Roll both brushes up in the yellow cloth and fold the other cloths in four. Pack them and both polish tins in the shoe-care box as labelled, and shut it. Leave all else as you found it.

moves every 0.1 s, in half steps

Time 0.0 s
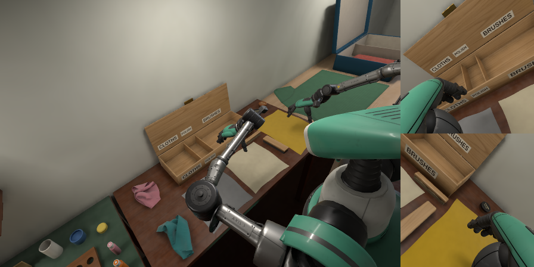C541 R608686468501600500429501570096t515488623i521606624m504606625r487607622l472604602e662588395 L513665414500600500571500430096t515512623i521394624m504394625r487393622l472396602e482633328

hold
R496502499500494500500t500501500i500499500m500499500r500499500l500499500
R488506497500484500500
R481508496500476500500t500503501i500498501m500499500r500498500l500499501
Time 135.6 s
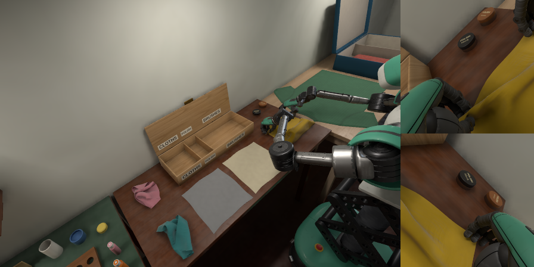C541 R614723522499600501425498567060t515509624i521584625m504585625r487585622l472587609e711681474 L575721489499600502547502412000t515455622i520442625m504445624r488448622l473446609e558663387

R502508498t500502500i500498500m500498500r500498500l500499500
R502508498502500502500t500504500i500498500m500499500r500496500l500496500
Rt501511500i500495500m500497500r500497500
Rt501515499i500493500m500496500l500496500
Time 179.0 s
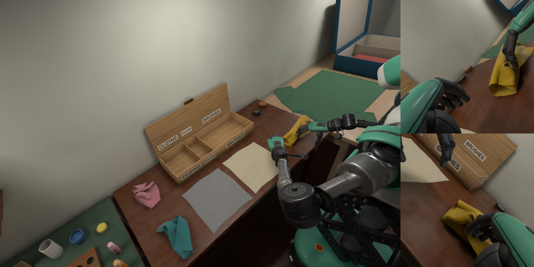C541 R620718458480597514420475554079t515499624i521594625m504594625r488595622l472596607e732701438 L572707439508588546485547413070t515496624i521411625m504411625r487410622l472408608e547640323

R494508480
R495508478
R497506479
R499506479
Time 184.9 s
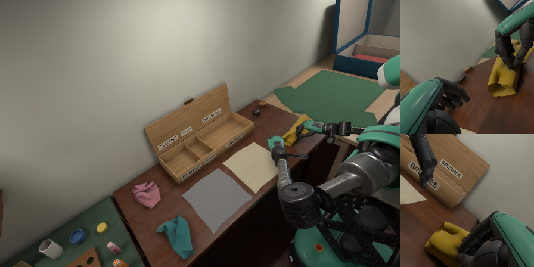C541 R610713463461587532433450555000t515540624i521553626m504553625r488548622l472550609e728704432 L572707439508588546485547413070t515496624i521411625m504411625r487410622l472408608e547640323

Rt500504500i500495499m500495500
Rt500506500i500494499m500495500
Rm500496500
Rt500505499i500498499m500499499
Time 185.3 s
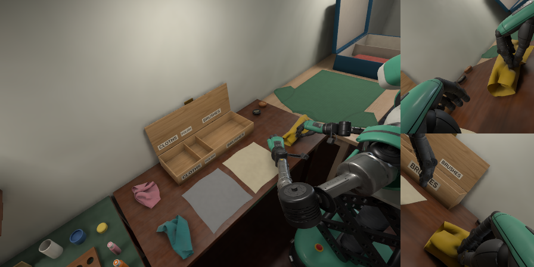C541 R610713463461587532433450555000t515541626i522551626m504549626r488547622l472549609e728704432 L572707439508588546485547413070t515496624i521411625m504411625r487410622l472408608e547640323

Rt501509496i499495498m500497498
Rt501516495i499490497m501495498
Rt502519494i498488496m501494498
Rt502518494
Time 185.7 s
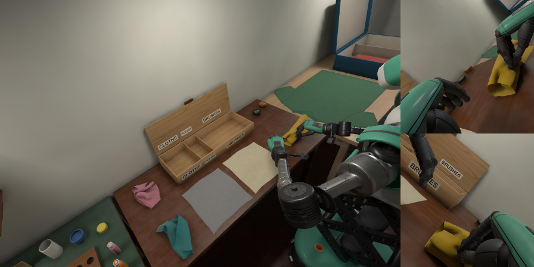C541 R610713463461587532433450555000t515544625i522551626m504548626r488547622l472549609e728704432 L572707439508588546485547413070t515496624i521411625m504411625r487410622l472408608e547640323

hold
Ri499488495
hold
R502502498
R503504495
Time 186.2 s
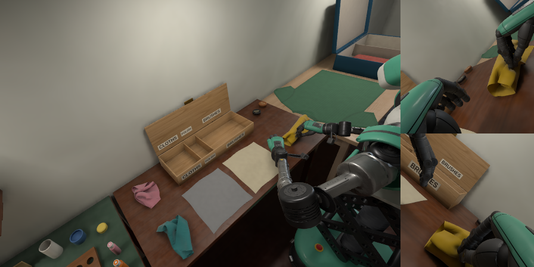C541 R610713463461587532433450555000t514545625i521552626m504548626r488547622l472549609e728704431 L572707439508588546485547413070t515496624i521411625m504411625r487410622l472408608e547640323

R504506491502500502500
R507510485
R510512484503500503500
R508512481503500503500
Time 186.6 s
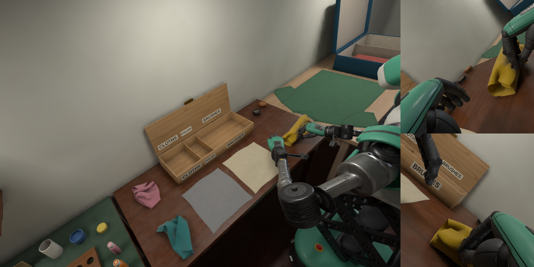C541 R611715460460585533434448554000t514545625i521552626m504548626r488547622l472549609e730704429 L572707439508588546485547413070t515496624i521411625m504411625r487410622l472408608e547640323

R508512481503500503500
R510514482
R510514482502500502500
R508512481503500505500
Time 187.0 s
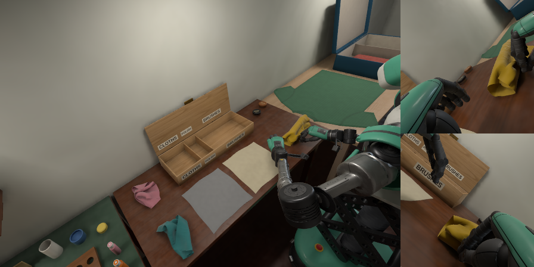C541 R613718456458584535435446554000t514545625i521552626m504548626r488547622l472549609e734703425 L572707439508588546485547413070t515496624i521411625m504411625r487410622l472408608e547640323

R508510483e513496489
R507510487
R506508491502500500500
hold
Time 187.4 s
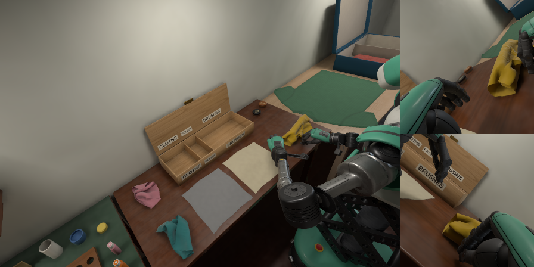C541 R614720454457583536436444553000t514545625i521552626m504548626r488547622l472549609e736702422 L572707439508588546485547413070t515496624i521411625m504411625r487410622l472408608e547640322

Rt501499499i500499499m500502499r500504500l501504500
Rt500498499m500503499
Ri500499500l500503500
Rt500503498i500497499m500500499
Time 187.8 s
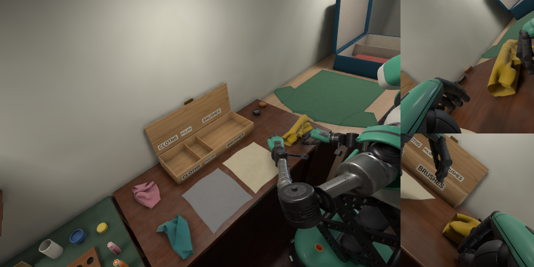C541 R614720454457583536436444553000t514542624i522553626m504551625r488551622l473553609e736702422 L572707439508588546485547413070t515496624i521411625m504411625r487410622l472408608e547640322

Rt500505498i500496499m500499500
R502494502500502500500t500503499i500498499m500499500l500501500
R503486507500504500500t501500500i500500499m500501501r500501500l500502500
R504476511500504500500t500493500i500507500m500507500r500507500l500506500
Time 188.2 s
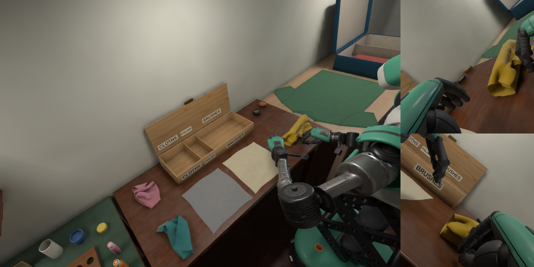C541 R615718455458583537437444554000t515542624i522552625m504551625r488552622l472554609e736702422 L572707439508588546485547413070t515496624i521411625m504411625r487410622l472408608e547640322

R503470513500506500500t500498500i500502500m500503500r500502500l500502500
R503470515500506500500t500494500i499506500m500507500r500507500l500506500
R502470517500506500500t501498500i499501500m500502500r500502500l500503500
R502476517500506500500t501492500i499507500m500508500r500508500l500507500
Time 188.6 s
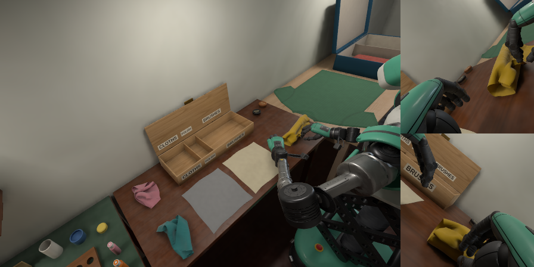C541 R615712458459583538439444556006t515537624i521557626m504557625r488558622l472560609e734703423 L572707439508588546485547413070t515496624i521411625m504411625r487410622l472408608e547640323

R500482516t500498500i500501500m500502500r500501500l500502500
R496490518t500494500i500506500m500506500r500506500l500506500
R492494519t500499500i500502500m500501500r500501500l500502500
R489500520t500494500i500506500m500505500r500506500l500506500
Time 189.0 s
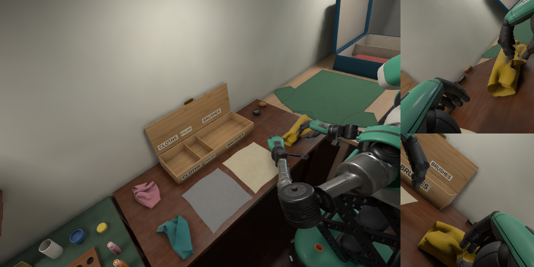C541 R614710462460583539440444557015t515532624i521562626m504562625r488563622l472565609e732704425 L572707439508588546485547413070t515496624i521411625m504411625r487410622l472408608e547640322

R489500520t500498500i500501500m500501500r500501500l500501500
R490502518t500496500i500503500m500504500r500504500l500503500
R493504513i500502500
R496508507
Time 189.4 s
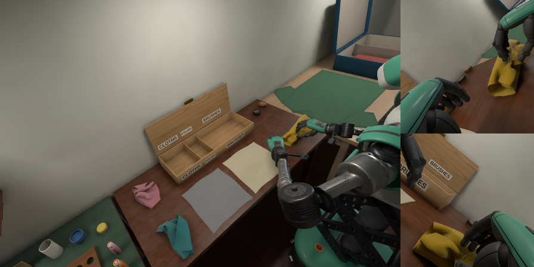C541 R612711465460583539440444557022t515528624i521565626m504566625r488566622l472568609e730704427 L572707439508588546485547413070t515496624i521411625m504411625r487410622l472408608e547640322

R500514502
R500520500
R500526498e505498497
R500524500e504498499
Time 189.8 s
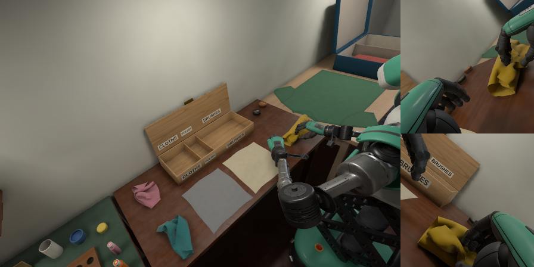C541 R612715465459583539440444557024t515528624i521566626m504567625r488567622l472568609e730704426 L572707439508588546485547413070t515496624i521411625m504411625r487410622l472408608e547640323

R500520500e502498498
Re500500498
R500504500
hold
Rt500501500i500499500m500499500r500499500
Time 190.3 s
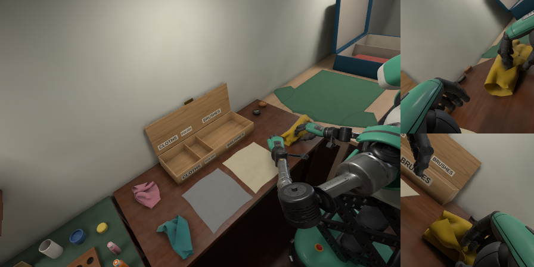C541 R612718465459583539440444557024t515528624i521566626m504567625r488567622l472568609e731704426 L572707439508588546485547413070t515496624i521411625m504411625r487410622l472408608e547640323

hold
Rt500500501r500497500l501497500
R500498500t500505499i500497499m500499499r500494500l501494500
Rt501510497i500494498m500497499
